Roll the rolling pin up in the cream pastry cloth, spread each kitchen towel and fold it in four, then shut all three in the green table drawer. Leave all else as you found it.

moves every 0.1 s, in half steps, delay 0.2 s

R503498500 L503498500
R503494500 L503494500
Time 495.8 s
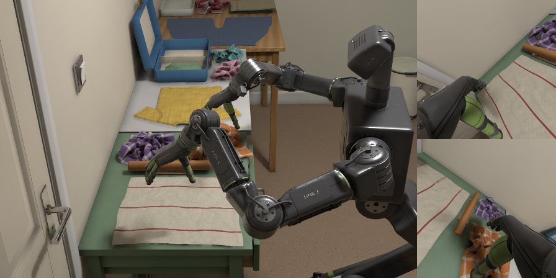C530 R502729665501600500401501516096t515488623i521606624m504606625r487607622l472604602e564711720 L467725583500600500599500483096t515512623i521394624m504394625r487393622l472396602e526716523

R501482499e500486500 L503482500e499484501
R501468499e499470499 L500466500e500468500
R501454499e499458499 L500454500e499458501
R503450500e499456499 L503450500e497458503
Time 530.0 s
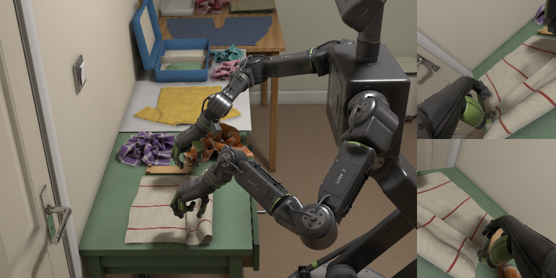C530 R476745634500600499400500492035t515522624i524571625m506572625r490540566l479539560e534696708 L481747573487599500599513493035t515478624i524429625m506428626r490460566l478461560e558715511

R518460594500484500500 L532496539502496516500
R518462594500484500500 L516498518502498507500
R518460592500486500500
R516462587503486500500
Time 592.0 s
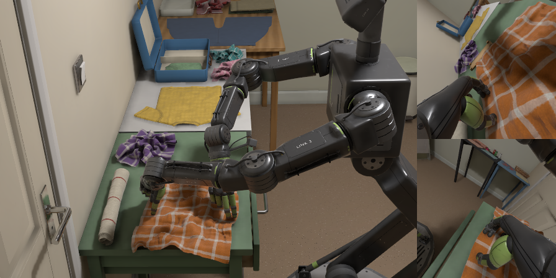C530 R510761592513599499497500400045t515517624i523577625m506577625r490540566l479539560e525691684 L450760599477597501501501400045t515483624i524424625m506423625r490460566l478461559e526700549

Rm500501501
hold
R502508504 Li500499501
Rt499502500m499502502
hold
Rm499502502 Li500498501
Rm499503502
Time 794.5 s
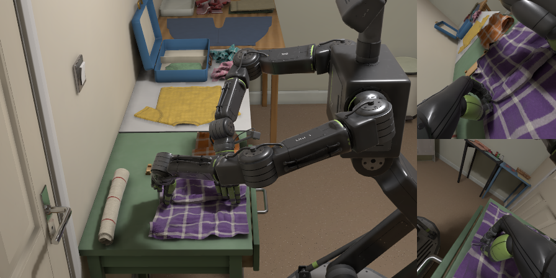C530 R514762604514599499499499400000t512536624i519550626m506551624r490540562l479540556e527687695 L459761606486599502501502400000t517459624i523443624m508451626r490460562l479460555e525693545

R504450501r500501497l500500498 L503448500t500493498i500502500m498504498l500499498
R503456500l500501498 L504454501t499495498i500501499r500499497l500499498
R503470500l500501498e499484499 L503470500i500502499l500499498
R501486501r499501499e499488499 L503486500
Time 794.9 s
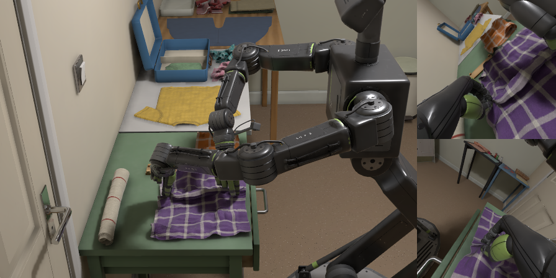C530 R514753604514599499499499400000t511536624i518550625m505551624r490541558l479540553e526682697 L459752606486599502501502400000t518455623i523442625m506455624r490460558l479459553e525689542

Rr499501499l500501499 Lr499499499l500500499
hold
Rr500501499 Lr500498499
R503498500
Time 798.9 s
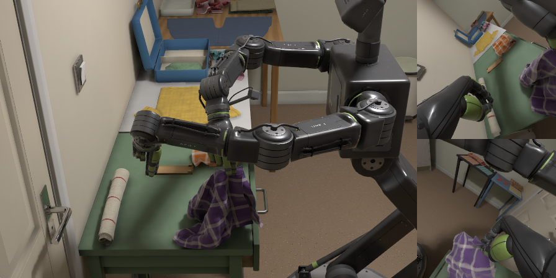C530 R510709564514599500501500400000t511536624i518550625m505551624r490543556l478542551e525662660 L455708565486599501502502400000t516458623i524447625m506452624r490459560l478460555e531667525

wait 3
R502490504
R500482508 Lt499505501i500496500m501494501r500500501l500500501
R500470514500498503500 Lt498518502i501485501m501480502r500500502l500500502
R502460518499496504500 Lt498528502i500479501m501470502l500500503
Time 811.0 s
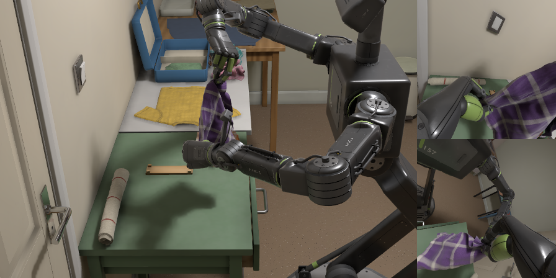C530 R503667618473594478562500422000t511536624i518550625m506551624r490543556l478542551e531653703 L487708596508550586600500491000t514464625i524453625m507451626r490459558l479460553e559672497

hold
Lr500499499
Lr500498499
hold
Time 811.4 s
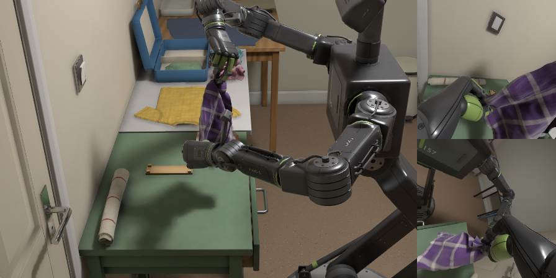C530 R503667618473594478562500422000t511536624i518550625m505551624r490543556l478542551e531653703 L487708596508550586600500491000t514464625i524453625m507451626r490458557l478458551e559672497

hold
hold
hold
hold
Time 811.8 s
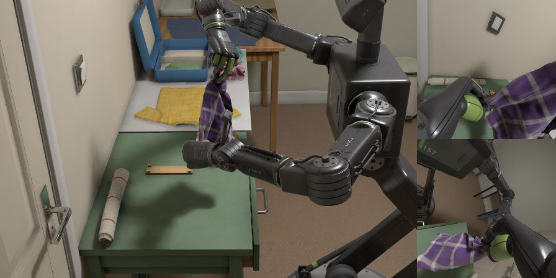C530 R503667618473594478562500422000t511536624i518550625m506551624r490543556l478542551e531653703 L487708596508550586600500491000t514464625i524453625m507451626r490457556l478458551e559672497

hold
R503500500 L501498501499502501500
R504502496501502499500 L499498499497504503500
R505504491500504497500 L494500494494508506500
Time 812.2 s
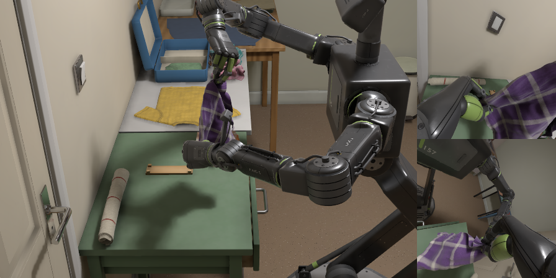C530 R503667618473594478562500422000t511536624i518550625m506551624r490543556l478542551e531653703 L487708596508550586600500491000t514464625i524453625m507451626r490457556l478458551e559672497

R504506487501506496500 L490500493492510509500
R505512483503508494500 L488502492488514513500
R507514479503510494500 L486502489485518516500
R508518474501510493500 L481500488483520517500
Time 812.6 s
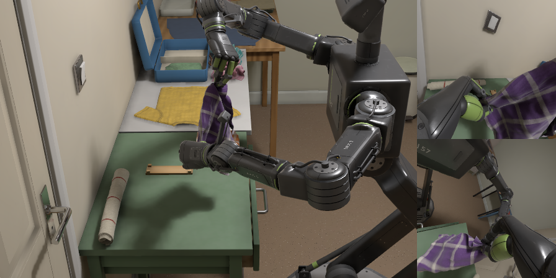C530 R503669616475595480560499420000t511536624i518550625m505551624r490543556l478542551e531654702 L485709594510555583599505484000t514464625i524453625m507451626r490457556l478458551e559675497

R509520470501510493500e494500483 L480500486482522519500
R509522470503512491500e495498485 L478500485484524520500
R509522470503512491500 L478500485482524522500
R509522470503512491500 L480500486481522520500
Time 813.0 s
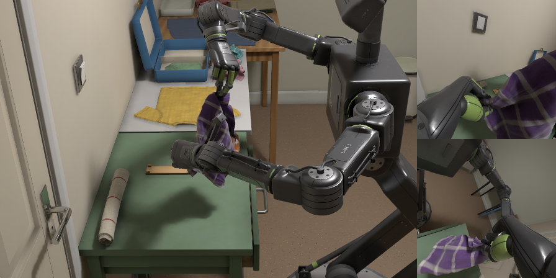C530 R504674609479597484553497415000t511536624i518550625m505551624r490543556l478542551e530654699 L481710590515566573594515468000t514464625i524453625m507451626r490457556l478458551e556679499

R509522470503512491500 L480500486481522520500
R509524467503512491500 L480498486481524520500
R509524467503512491500 L480498486481524520500
R508524469503512491500 L480498489482522522500
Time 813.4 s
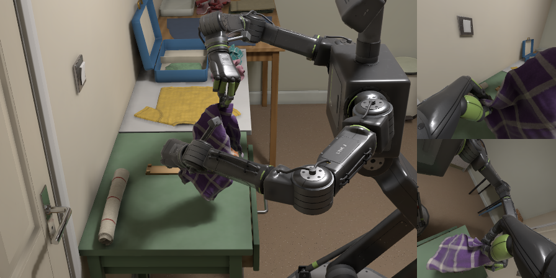C530 R506679602485598488545496411000t511536624i518550625m505551624r490543556l478542551e528654695 L476711586516578561583523449000t514463625i524453625m507451626r490457556l478458551e552681502

R508524469501512493500 L481498488482522522500
R509526467503512491500e497500477 L481498488481524520500
R506526467503512491500 L481496488481524520500
R505524466503514491500 L483496489481522520500e478490520
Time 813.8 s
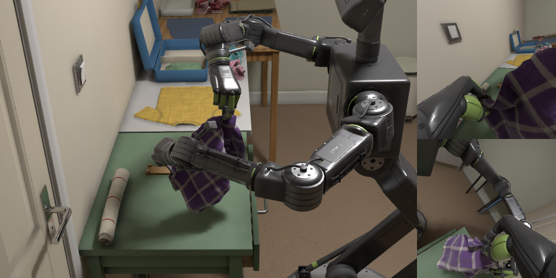C530 R508685595490599491536496407000t511536624i518550625m505551624r490543556l478542551e527656690 L471712582512588547569527433000t514463625i524453625m507451626r490457556l478458551e547682506

R506526467503514491500 L484498488482522519500e478486520
R506526467503512491500 L486496489482524519500
R503526467503512491500 L486496489481524520500
R503526467503512491500 L486498486481522520500
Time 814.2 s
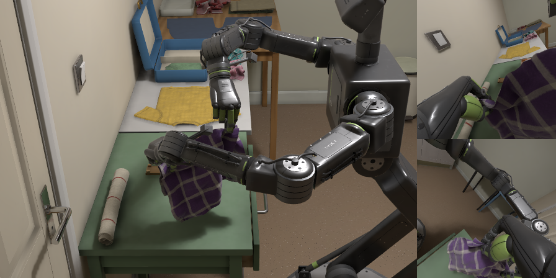C530 R509691587497600495526496404000t511536624i518550625m505551624r490543556l478542551e526656683 L466712579506594533552525418000t514463625i524453625m507451626r490457556l478458551e542679510

R503528467501512493500 L487498488481522520500
R503528467501512493500 L488498489481524520500
R502526469503512491500 L488498489481524520500
R502524469503512491500 L488498486484522520500
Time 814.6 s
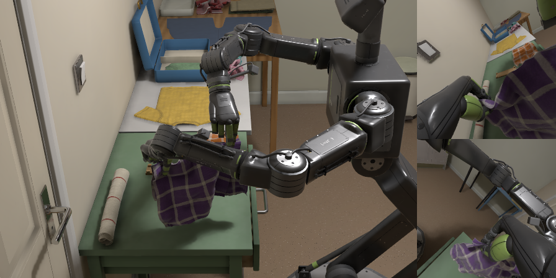C530 R509698580503600497517497402000t511536624i518550625m505551624r490543556l478542551e525658677 L462712575495598519533519407000t514463625i524453625m507451626r490457556l478458551e539678514

R502526469503512491500e501506465 L490498488484522520500
R502524472501512493500 L491498489482522519500
R502518474501510493500 L493498490485518516500
R502514480503508494500 L494498492488514513500
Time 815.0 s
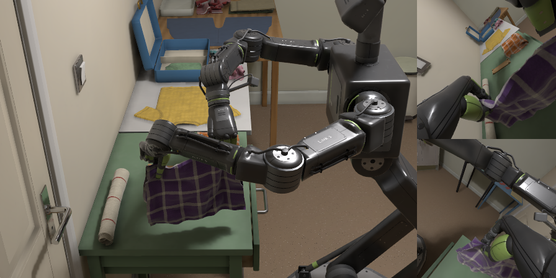C530 R509704572509600499508498400000t511536624i518550625m505551624r490543556l478542551e525660669 L459713571482598508513510401000t514463625i524453625m507451626r490457556l478458551e537677517

R502512486501506496500 L497498494490512510500
R503508491500504497500 L498498496493508507500
R501504496 L499498499496504504500
R501500499500502500500 L501498501497502503500
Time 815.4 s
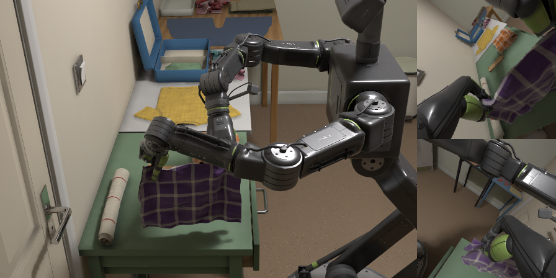C530 R509708568514599500502499400000t511536624i518550625m505551624r490543556l478542551e525662664 L457713569474597502502503400000t514463625i524453625m507451626r490457556l478458551e536676518

hold
hold
hold
R503498503
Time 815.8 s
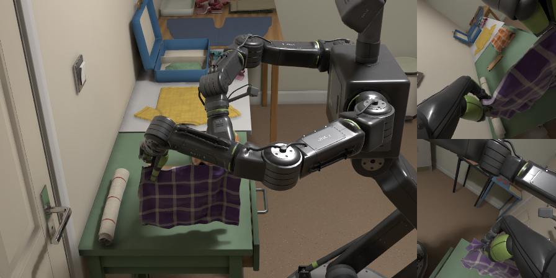C530 R509708567514599500501500400000t511536624i518550625m505551624r490543556l478542551e525662663 L456713569472596501501501400000t514463625i524453625m507451626r490457556l478458551e536675518

hold
hold
hold
hold
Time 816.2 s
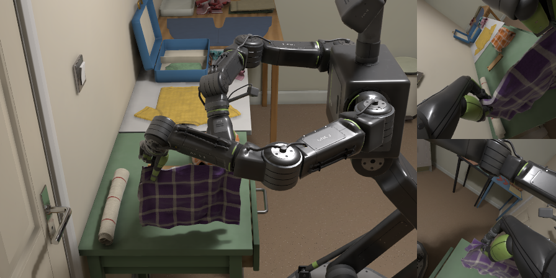C530 R509708567514599500501499400000t511536624i518550625m505551624r490543556l478542551e525662663 L456713569472596501501501400000t514463625i524453625m507451626r490457556l478458551e536675518

hold
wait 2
R503502508 L502502507
R503508514 L503508514
R503518523 L502518524499502499500
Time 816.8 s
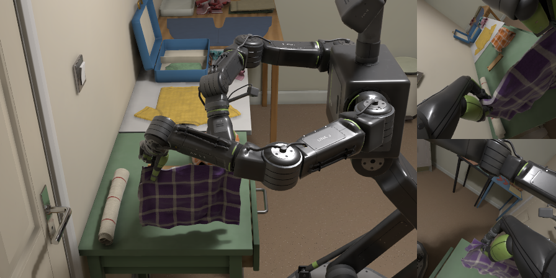C530 R509708567514599500501499400000t511536624i518550625m505551624r490543556l478542551e525662663 L456713569473596501501501400000t514463625i524453625m507451626r490457556l478458551e536675518

R504528534 L502526532500502497500
R503538547 L501536542
R504546554e496520548 L501544551499502499500e485514524
R504550559e497520550 L503548555499502499500
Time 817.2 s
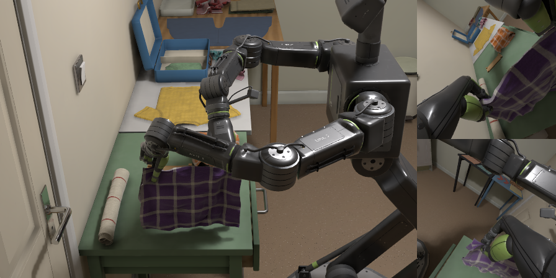C530 R510713572514599500501499400000t511536624i518550625m505551624r490543556l478542551e524665668 L456717573474596501500501400000t514463625i524453625m507451626r490457556l478458551e534677520

R506552561 L503550558500500497500
R504554562 L503552558
R504554562 L503548558
R504552562 L504548556
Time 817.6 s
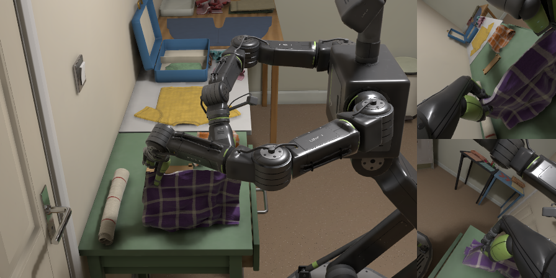C530 R510724584514599499501499400000t511536624i518550625m505551624r490543556l478542551e523669680 L456728585476597501500501400000t514463625i524453625m507451626r490457556l478458551e531681526

R503552564e510524551 L504546556
R503552564 L504546556
R503552564 L501546557
R503552564 L503546555
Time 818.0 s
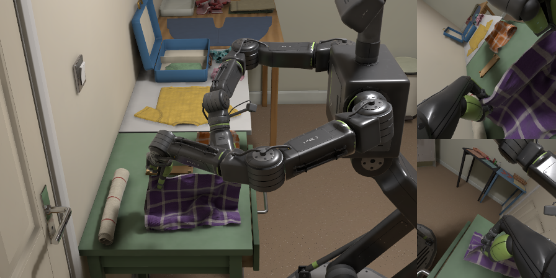C530 R510736597514599499501499400000t511536624i518550625m505551624r490543556l478542551e525676692 L457739597476597501500501400000t514463625i524453625m507451626r490457556l478458551e528687533

R504552562 L504542554e488518544
R504552559 L504538551e488514544
R503550555 L504536548
R503542547 L504530540
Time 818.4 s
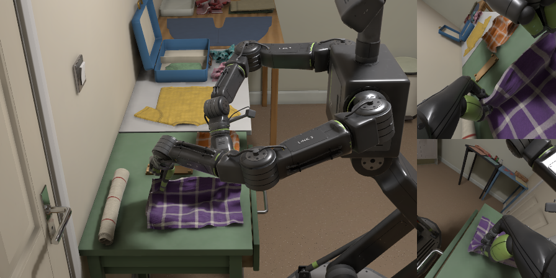C530 R511748611514599499501499400000t511536624i518550625m505551624r490543556l478542551e529683703 L457750609476597501500501400000t514463625i524453625m507451626r490457556l478458551e526692541

R502532535501500501500 L504522531
R502520524 L502514521
R503512514 L503508511
R502506507 L502502504
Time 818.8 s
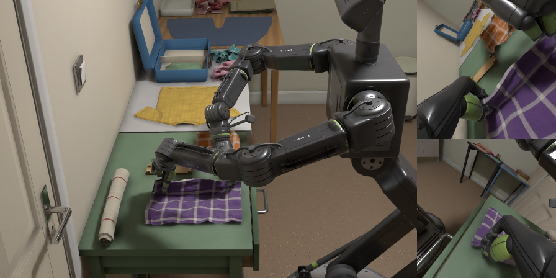C530 R511757621514599499501499400000t511536624i518550625m505551624r490543556l478542551e533688710 L457757618476597501500501400000t514463625i524453625m507451626r490457556l478458551e525695549

hold
hold
hold
hold
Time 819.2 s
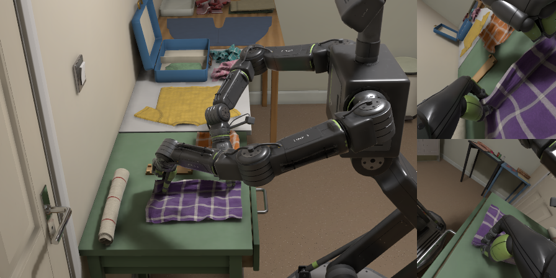C530 R511759623514599500501499400000t511536624i518550625m505551624r490543556l478542551e534689712 L457758620476597501500501400000t514463625i524453625m507451626r490457556l478458551e525696551

hold
R503496497 L503498497
hold
R503498497
L501498499
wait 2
